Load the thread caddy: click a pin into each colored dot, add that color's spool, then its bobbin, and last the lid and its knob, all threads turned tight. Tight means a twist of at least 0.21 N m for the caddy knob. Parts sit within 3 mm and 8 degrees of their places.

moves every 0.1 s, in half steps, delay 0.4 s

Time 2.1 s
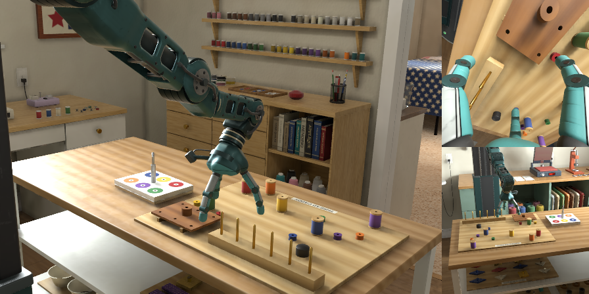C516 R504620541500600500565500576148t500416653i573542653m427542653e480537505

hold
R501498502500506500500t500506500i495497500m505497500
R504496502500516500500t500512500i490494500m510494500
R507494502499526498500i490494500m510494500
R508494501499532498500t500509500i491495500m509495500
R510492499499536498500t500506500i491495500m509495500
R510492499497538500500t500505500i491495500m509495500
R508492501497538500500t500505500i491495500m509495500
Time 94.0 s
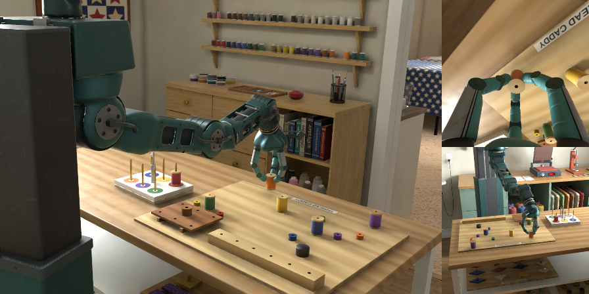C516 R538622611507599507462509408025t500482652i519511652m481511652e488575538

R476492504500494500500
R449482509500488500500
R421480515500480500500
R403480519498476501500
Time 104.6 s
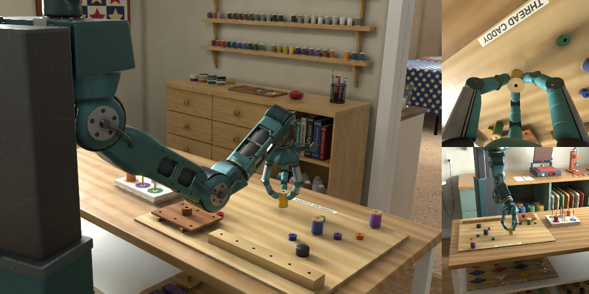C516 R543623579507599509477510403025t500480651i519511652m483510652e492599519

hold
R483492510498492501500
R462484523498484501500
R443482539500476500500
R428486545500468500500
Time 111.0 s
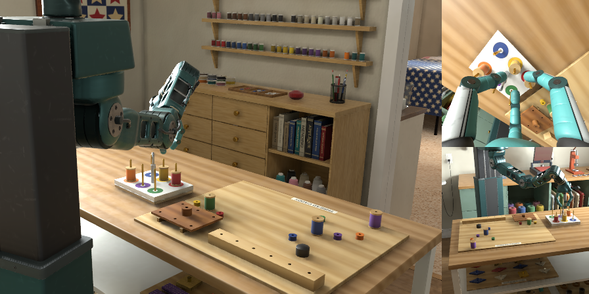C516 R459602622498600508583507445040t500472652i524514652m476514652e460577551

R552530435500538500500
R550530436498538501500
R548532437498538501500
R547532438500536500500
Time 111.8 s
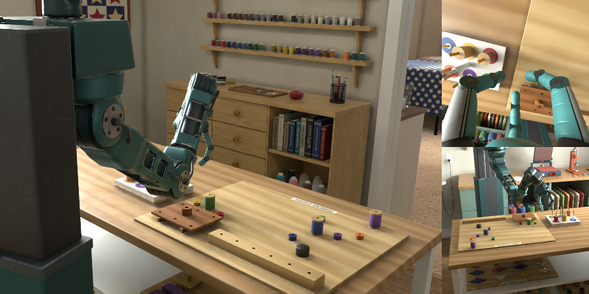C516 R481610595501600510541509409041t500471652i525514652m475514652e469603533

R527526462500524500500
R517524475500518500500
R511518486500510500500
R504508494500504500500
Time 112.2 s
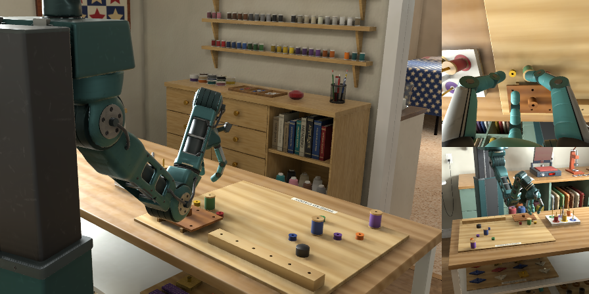C516 R490617582503599510517510402041t500471652i525514652m475514652e470612523

hold
hold
R500514500
R502526499
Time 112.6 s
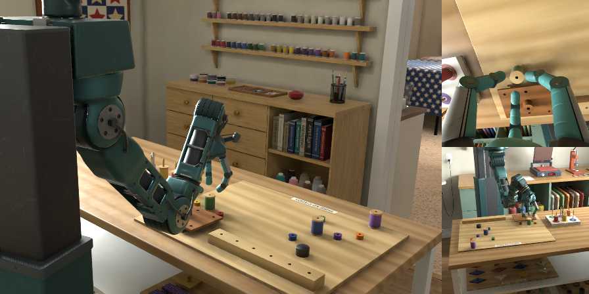C516 R493620579503599510508510401042t500471652i525514652m475514652e469615519

R502528499
R502526499
R500522500
R500516500t500502500i498499500m502499500
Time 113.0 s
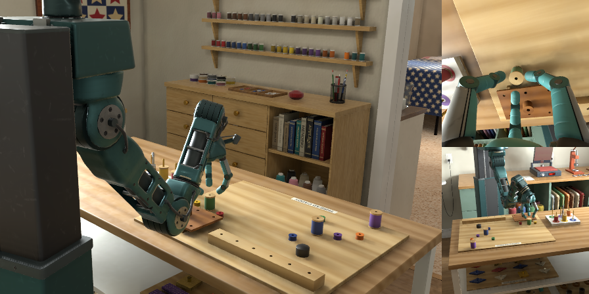C516 R493623579503599510508510401042t500471652i525514652m475514652e469617518

Rt500504500i496498500m504498500
Rt500504500
Rt500504500i496498500m504498500
R500500500t500504500i496498500m504498500
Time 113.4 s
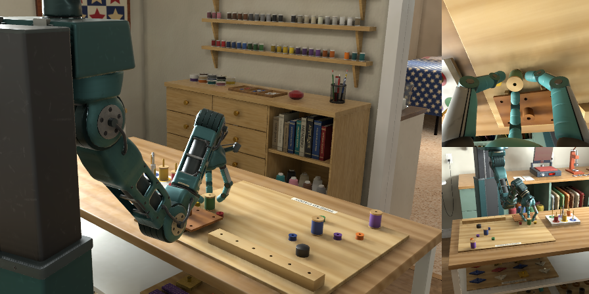C516 R493628578504599510508510401041t500471652i525514652m475514652e467619516

Rt500504500i496498500m504498500
Rt500504500i496498500m504497500
R500496500t500499500i496498500m500500499
R500492500t500503499i496498498m504497498
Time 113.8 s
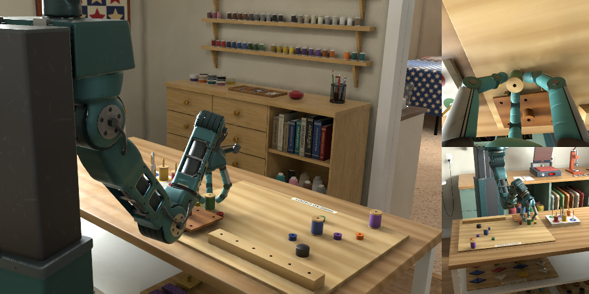C516 R493628578504599510508510401031t500476652i520512652m479512652e467619516

R500482500t500507497i491495495m510494495
R500474500t500511496i489494494m513492494
R500470500t500508497i492495496m510494496
R500470500
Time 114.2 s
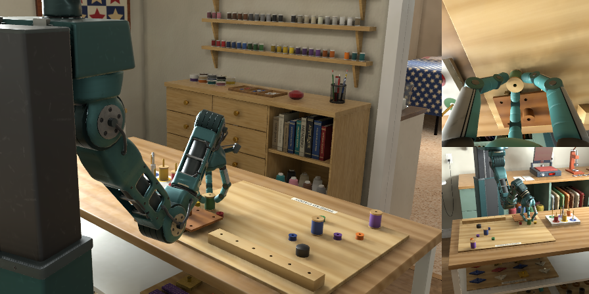C516 R493627578504599510508510401028t500477653i518510653m480511652e467618516

R500480500
hold
hold
R483490510498496501500
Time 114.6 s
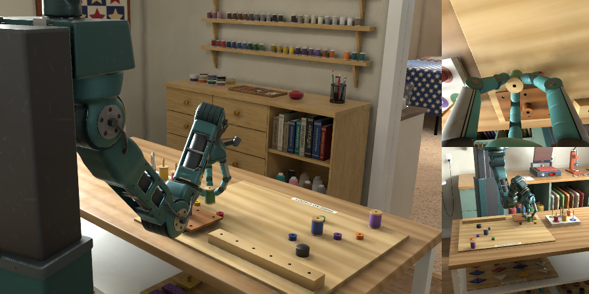C516 R493621578504599510508510401026t500478652i517510652m481511652e469616519

R462480523498490501500
R442470537500484500500
R427466543500480500500
R420458547498478501500
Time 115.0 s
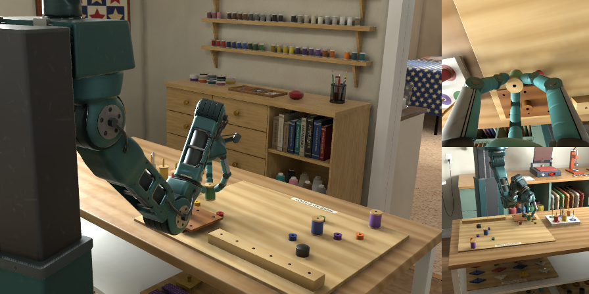C516 R492620579503599510509509401026t500478652i517510652m481511652e469615520

R417454546498478501500
R419454545499478503500
R421458544501480502500m509493496
R427472537500482500500i493495497m509493496
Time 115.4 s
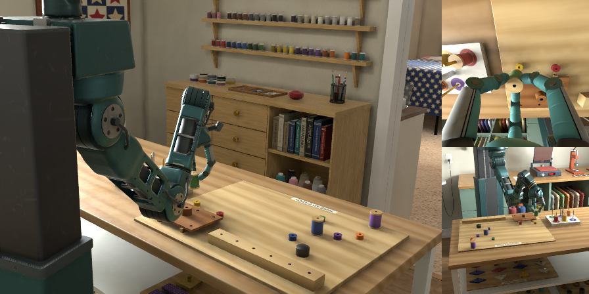C516 R477612588502600509523509403026t500478652i517510652m481511652e464609529

R435484531500484500500m509493496
R453498523501488502500m509493496
R468508517501492502500m509493496
R484508507m509493495
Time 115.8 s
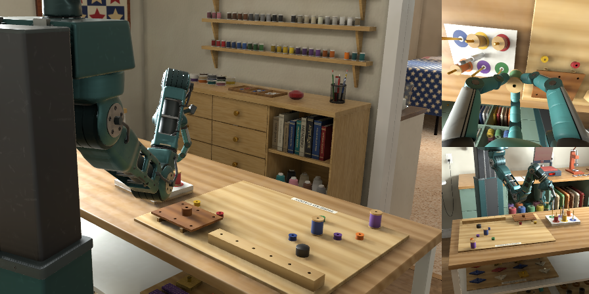C516 R460604597500600509537508407026t500478652i517510652m481511652e457601539

R496504502i492495496m509493495
Rt500508496i492495496m509492495
Ri492495496m509492495
Rt500509496i491494496m510492495
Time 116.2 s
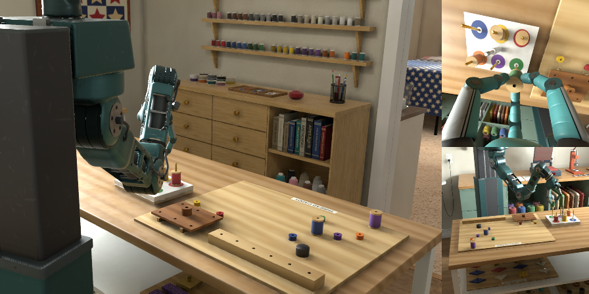C516 R453604601499600508543508410026t500478652i517510652m481511653e453600540

R500506500i491494496m510492495
R500514500m510492494
R500516500i491494495m511491494
R502514499i491494495m511491494
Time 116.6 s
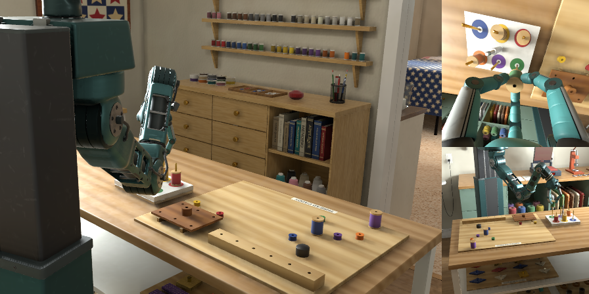C516 R453605601499600509543508410025t500479652i517510652m482511652e453601540

Rt500510496i490494495m511491494
R499502498i490493495m511491494
Ri490493495m511491494
Ri490493495m512490494
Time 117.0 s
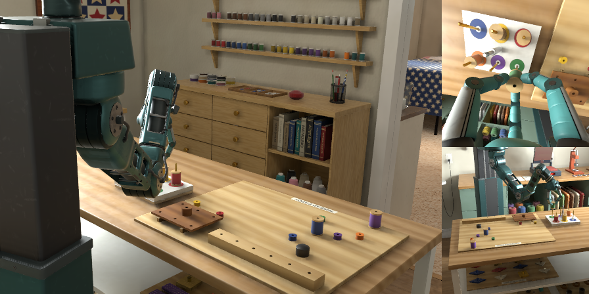C516 R453608601499600509543508410025t500479652i517510652m482511652e453602539

R500502500i490493495m512490494
R500514500i490493495m512490494
R500530500i490493495m512490494
R500542500t500511496i489493495m512490493
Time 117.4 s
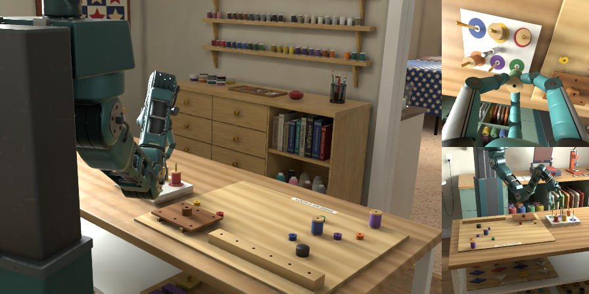C516 R453608601499600509543508410025t500479652i517510652m482511652e453603539

R500548500i490493495m512490493
R500546500i489493495m512490493
R500542500i489493494m512489493
R500532500i489493494m512489493
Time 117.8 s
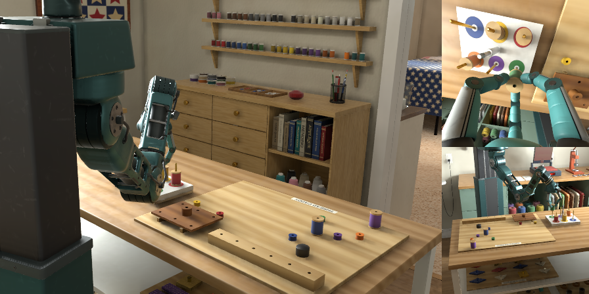C516 R453614601499600509543508410025t500479652i517510652m482511652e452606536

R500522500t500508497i492494496m509492495
Rt500503499i497498499m503497499
R500502500500498500500t500499500i501500500m499500500
Rt500499500i501501500m499501500
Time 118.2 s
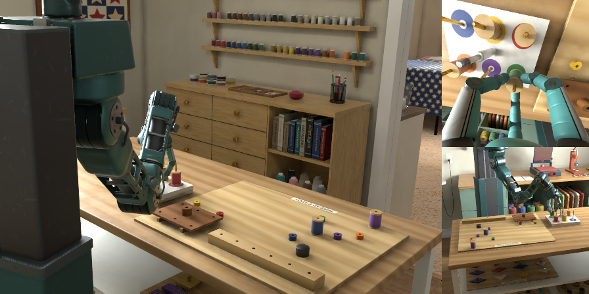C516 R453622601499600509543508410025t500479652i517510652m482511652e451611532

Rt500498500i502501500m498501500
Rt500498500i502501500m498501500
Rt500497500i503502500m497502500
hold
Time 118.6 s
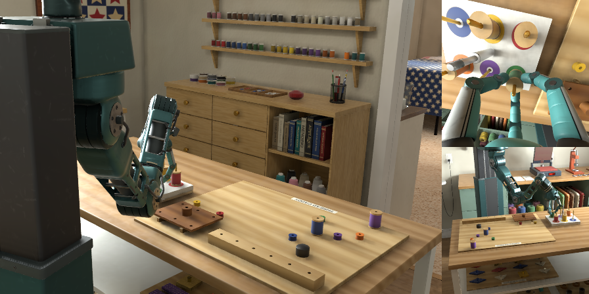C516 R453624601499600509543508410028t500477652i518511652m480511653e451611531

R502494499i503502500
R502474499
R500448500
R501420502
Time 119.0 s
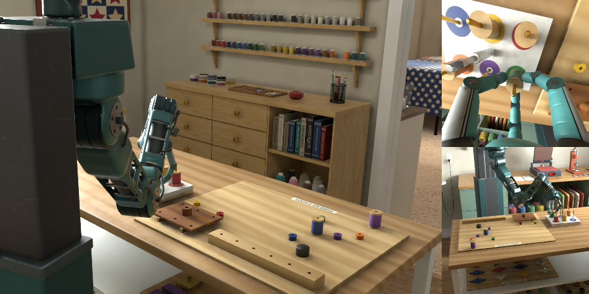C516 R453624601499600509543508410034t500474653i521512652m478513653e451611531

R509404500500502500500t500497500i502501500m498501500
R539412498497508499500i502501500
R570436495497516499500i502501500m498501500
R593470491498522501500
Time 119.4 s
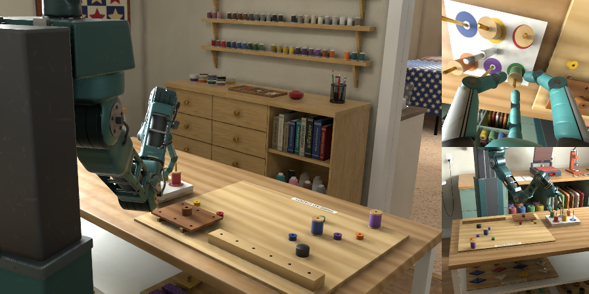C516 R453614601499600509543508410037t500474653i523513652m477513653e452606536

R606498488498524501500
R608512482497524499500
R608516478497524499500
R604520473498522501500
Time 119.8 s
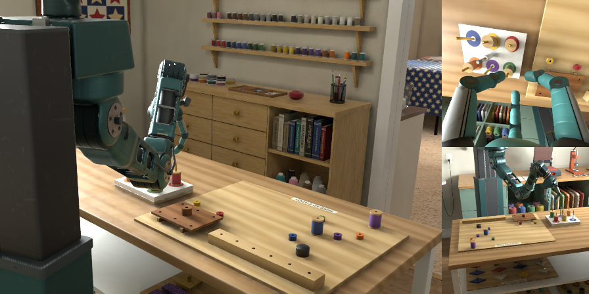C516 R466600600500600508534507406041t500471653i525514652m475514653e461596541

R604520469498522501500
R602522463497524499500
R600524460497524499500
R598524454497524499500
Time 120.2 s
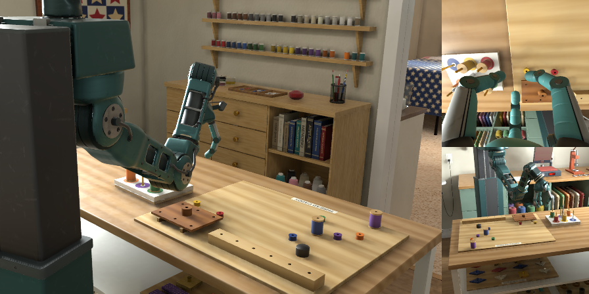C516 R489603595500600506517506402042t500471653i525514652m475514653e472597536

R594524451499522498500
R592524446500522500500
R590524442498524501500
R589522439498524501500
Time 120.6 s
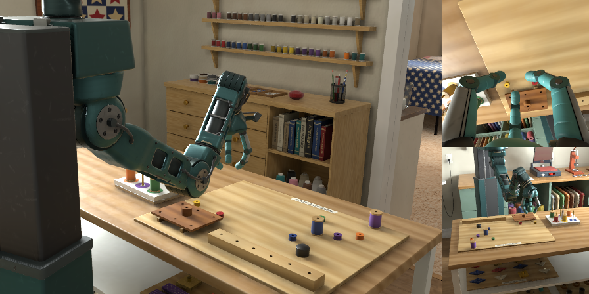C516 R511608586501600504499504400042t500471653i525514652m475515653e482598529

R587520435497522499500
R584518432497522499500
R582516428498522501500
R578514424498522501500
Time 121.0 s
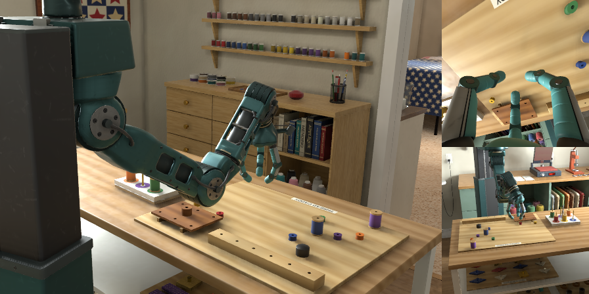C516 R531613574501600503481503402042t500471653i525514652m475515653e491599521

R572512422498522501500
R562510428498520501500
R551510438498516501500
R536512453499512498500
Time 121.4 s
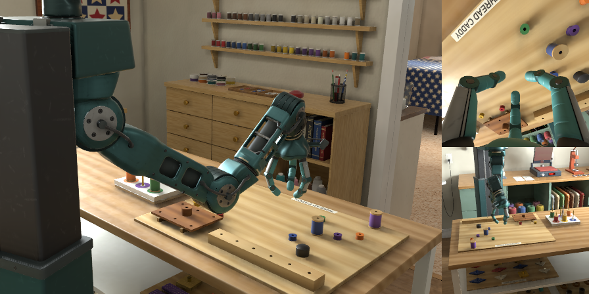C516 R548617558500600501466501406042t500471653i525514652m475515653e498599512

R523514468499510498500
R509510485
R503504497
hold
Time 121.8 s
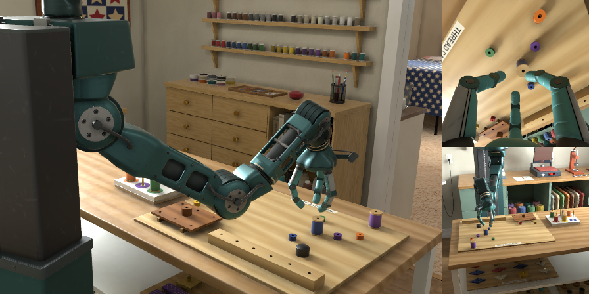C516 R560619544500600500454500411042t500471653i525514652m475515653e503598504

hold
hold
hold
R498510501
R498522501
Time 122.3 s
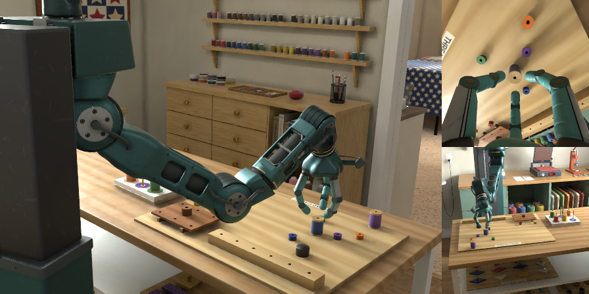C516 R561621542500600500452500412042t500471653i525514652m475515653e503599503

R499528503
R501528502
R500522500
R500514500t500503500i498499500m503498500
R500508500t500505500i496498500m505497500
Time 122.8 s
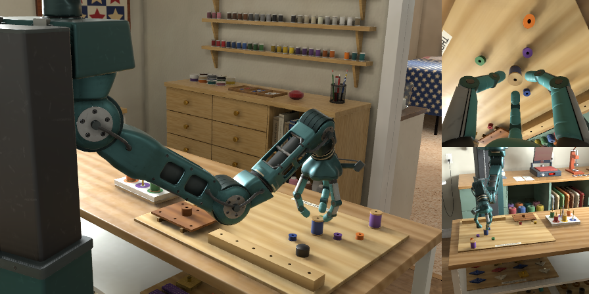C516 R561624543500600500452500412042t500471653i525514652m475515653e502601503

R500502500500498500500t500505500
Rt500505500i496498500m505497500
R500500500500500500500t500505500i496498500m505497500
Rt500505500i496498500m505497500
